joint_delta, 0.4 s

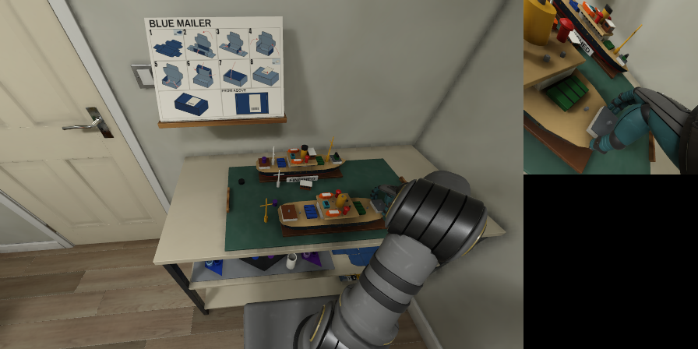R joints 38 23 -14 102 53 43 -87, 425 -298 83, 0 0 -100, 100 2 0, 57, tips 13 4 105, 18 73 106, 3 73 105. Torso joints 469. Base. Head -5 44. Camera 22 151 646, 72 -6 -69, -8 -100 0

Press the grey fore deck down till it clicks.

R492482491487474520534499t500501500i500500500m500500500 B500500500 E500500
